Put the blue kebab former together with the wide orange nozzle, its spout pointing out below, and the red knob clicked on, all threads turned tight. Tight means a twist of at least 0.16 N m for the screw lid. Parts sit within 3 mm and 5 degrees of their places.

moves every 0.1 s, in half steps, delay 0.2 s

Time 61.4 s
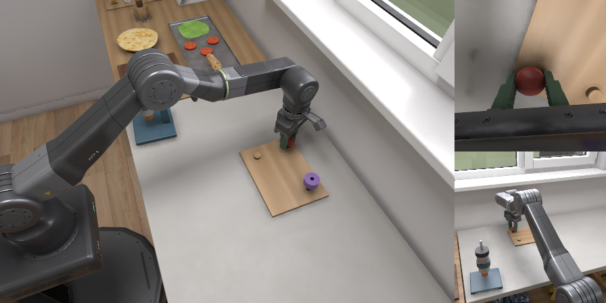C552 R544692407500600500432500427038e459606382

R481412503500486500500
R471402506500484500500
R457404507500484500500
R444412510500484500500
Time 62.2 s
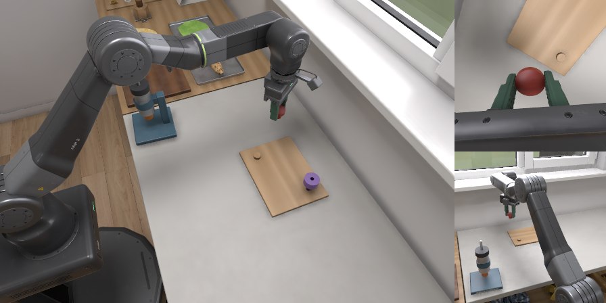C552 R531659409501600500447500415038e444584379

R408450517500486500500
R405458517501486502500
R403462518501488502500
R402468519498488501500
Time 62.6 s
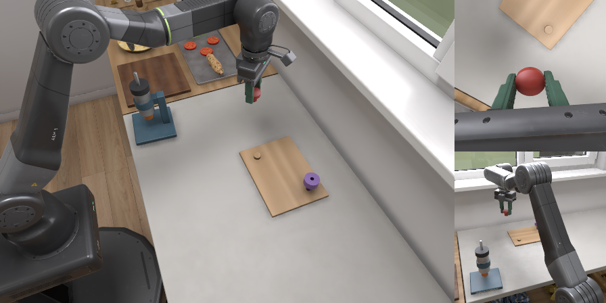C552 R512646413501600500457500410038e429570376

R400470518498490501500
R399474519500492500500
R398476517501492502500
R398478517501492502500
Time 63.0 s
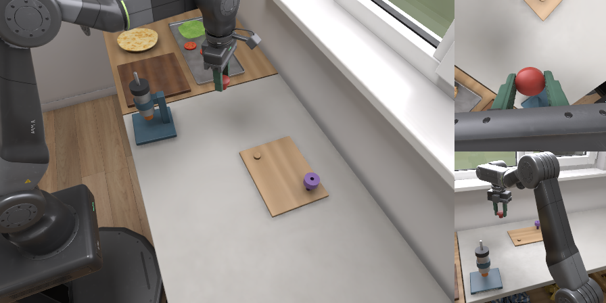C552 R491639418500600499466500406038e413560372

R399478519500492500500
R399480519500490500500
R398482517501490502500
R398482517500490503500
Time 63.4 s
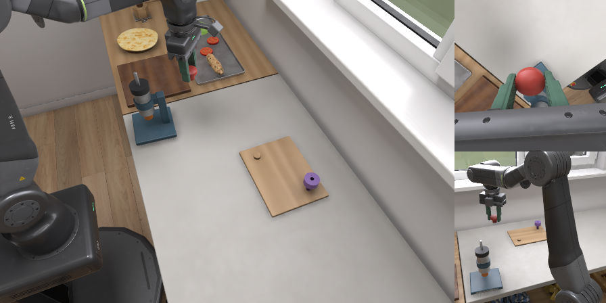C552 R469634422501600500471500404038e398553367

R398484517498488501500
R402490516500486500500
R411496514501484502500
R434506511501484502500
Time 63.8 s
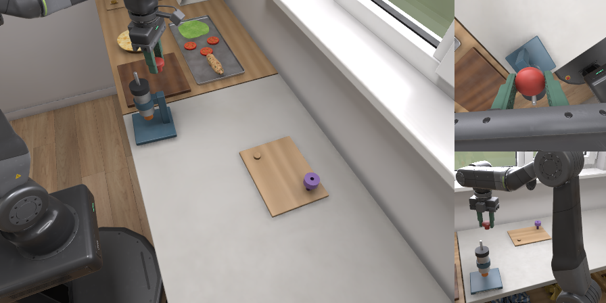C552 R447631427501600499480500402038e386549360

R460512508501484502500
R481510503
R494502499498496501500
hold
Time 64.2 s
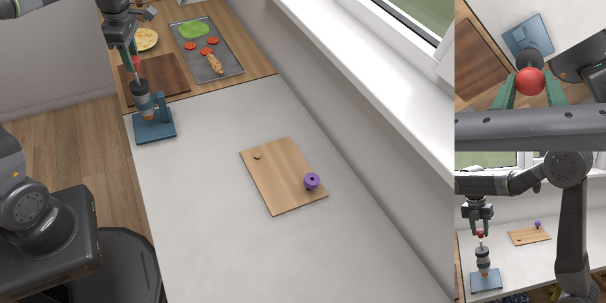C552 R432632429501600500491500400038e381548356

R500500500500500500500
hold
hold
R500510497
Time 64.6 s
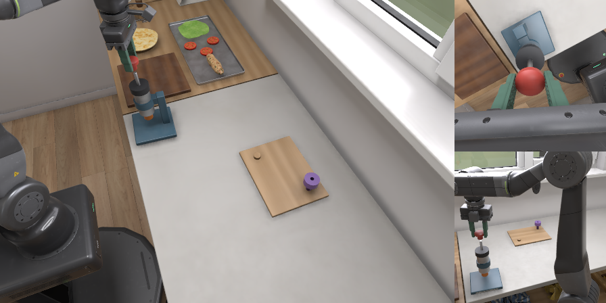C552 R431632430500600500493500400038e381548357

R500522497
R500524497
R502520499
R500520497
R499520498
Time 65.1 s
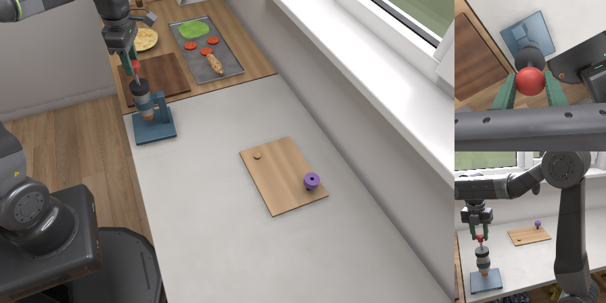C552 R431636430500600500493500400038e381548358

R499518498
R499522498
hold
hold
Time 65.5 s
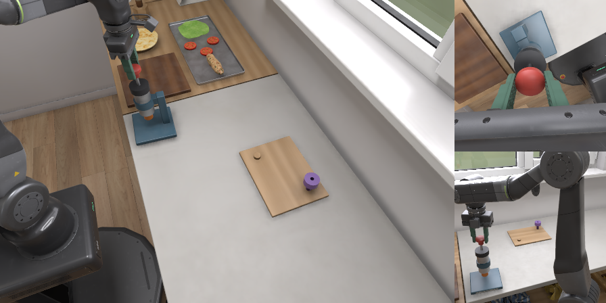C552 R431639429501600500493500400038e382548358

R499504498
R499486498
R499458498
R500434497
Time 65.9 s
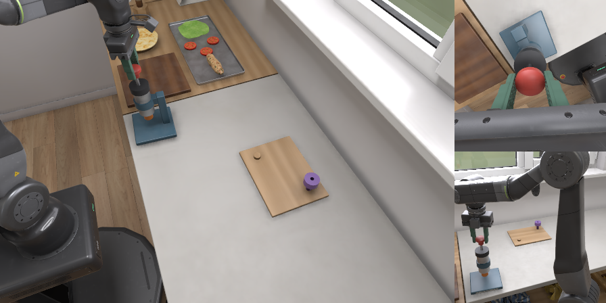C552 R431639430500600500493500400038e382548358

R500438497
R499452498
R499464498
R499474498
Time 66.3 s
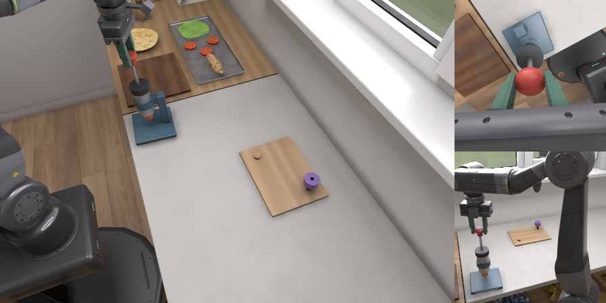C552 R431627429500600500493500400038e380548355

R500486497
hold
hold
R499514498
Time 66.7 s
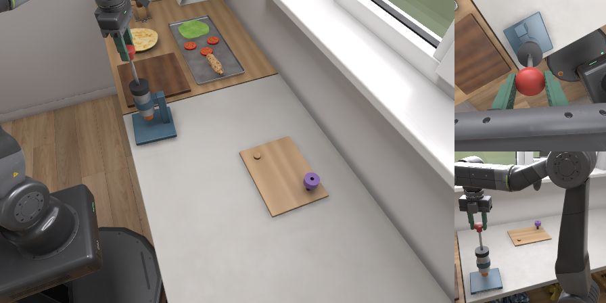C552 R431624430500600500493500400038e380547354

R499538498
R500558497
R500564497
R500552497
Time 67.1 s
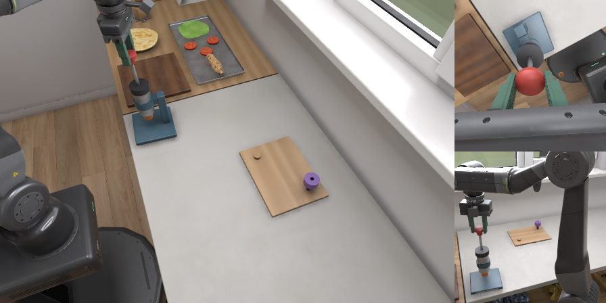C552 R431629430500600500493500400038e380548355

R499532498
R499514498
hold
hold
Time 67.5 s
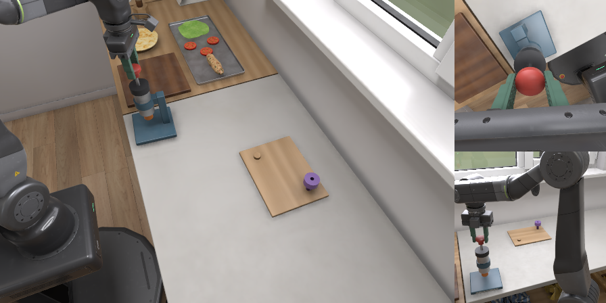C552 R431639430500600500493500400038e382548358

R500500497500500500538
hold
hold
hold
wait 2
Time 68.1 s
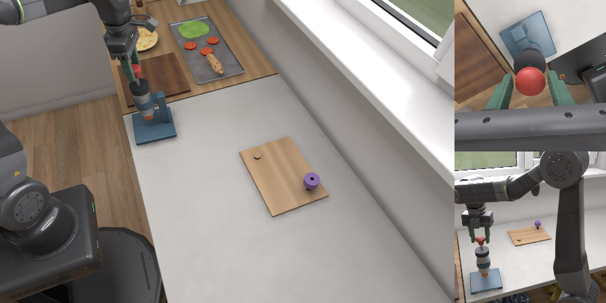C552 R431639429500600500493500400059e382548358

R499488498
R499470498
R499448498
R499428496
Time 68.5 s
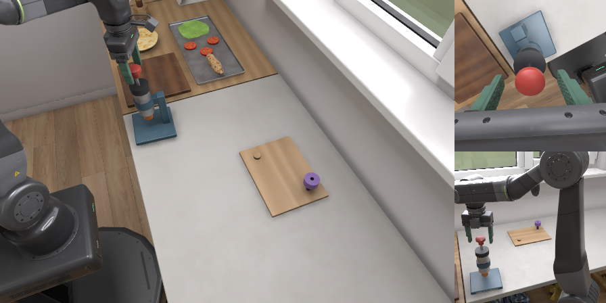C552 R431638429500600499493499400076e382548358

R494420487
R485424473
R479440465
R479464468
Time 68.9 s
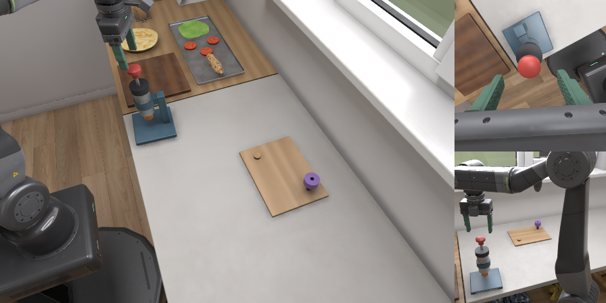C552 R431624429500600500493500400076e379547354

R486482477
R494494489
hold
hold
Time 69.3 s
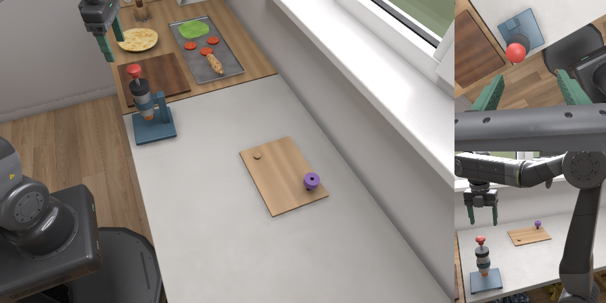C552 R427615422500600500493500400076e376546346

hold
hold
hold
R502500496
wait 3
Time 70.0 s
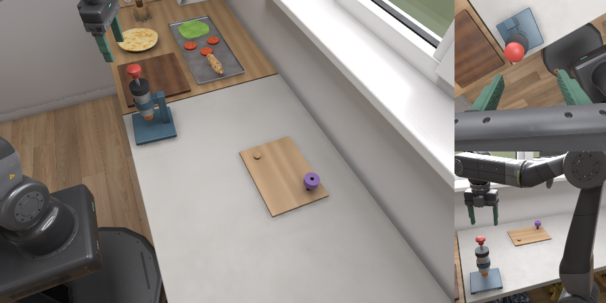C552 R427615422500600500493500400076e376546346

hold
hold
hold
hold
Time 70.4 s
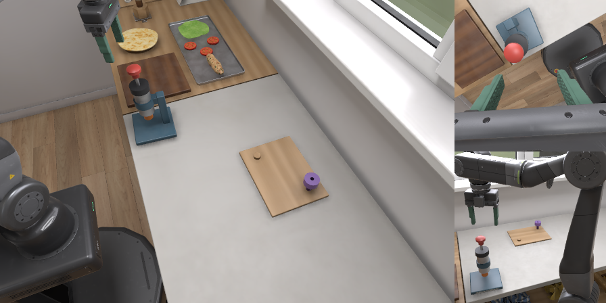C552 R427615422500600500493500400076e376546346

hold
hold
hold
hold
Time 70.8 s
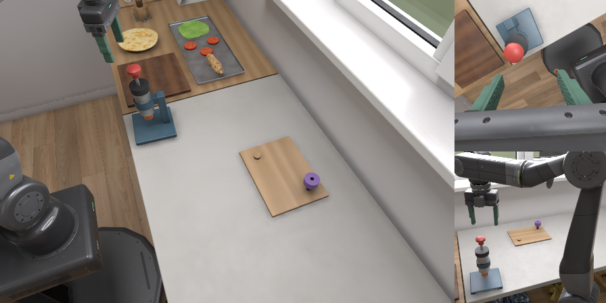C552 R427615422500600500493500400076e376546346

done
